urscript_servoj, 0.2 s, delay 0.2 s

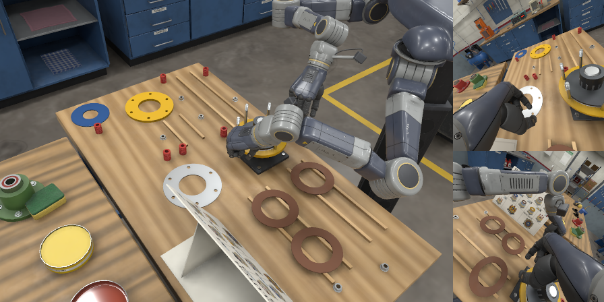R joints -14 87 -76 91 62 -75 55, 329 238 235, -10 9 -99, 62 78 1, 16, tips 15 23 125, 15 64 126, 6 44 74, -10 40 66, -22 39 59. L joints 71 64 -65 88 82 -78 -17, 510 326 163, -5 -16 -99, -89 46 -3, 6, tips 15 -32 124, 16 -61 125, 6 -44 74, -10 -40 66, -19 -34 60. Torso joints 622. Base. Camera 566 1075 896, -1 -72 -70, -100 -3 4
servoj([-0.2372, 1.5247, -1.3223, 1.5837, 1.0802, -1.3160, 0.9573]) # right
rq_move(213) # right
set_thumb([0.015, 0.023, 0.125]) # right
set_index([0.015, 0.064, 0.126]) # right
set_middle([0.006, 0.044, 0.074]) # right
set_ring([-0.010, 0.040, 0.066]) # right
set_little([-0.022, 0.039, 0.059]) # right
servoj([1.2334, 1.1254, -1.1341, 1.5301, 1.4397, -1.3538, -0.2895]) # left
rq_move(240) # left
set_thumb([0.015, -0.032, 0.124]) # left
set_index([0.016, -0.061, 0.125]) # left
set_middle([0.006, -0.044, 0.074]) # left
set_ring([-0.010, -0.040, 0.066]) # left
set_little([-0.019, -0.034, 0.060]) # left
set_torso([0.622])
set_base([0.000, 0.000, 0.0000])

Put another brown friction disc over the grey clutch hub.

servoj([-0.3185, 1.5386, -1.3554, 1.5299, 0.9587, -1.3938, 1.2940]) # right
rq_move(241) # right
set_thumb([0.015, 0.032, 0.124]) # right
set_index([0.016, 0.058, 0.125]) # right
servoj([1.3455, 1.0652, -1.1477, 1.4404, 1.5113, -1.3829, -0.4625]) # left
rq_move(242) # left
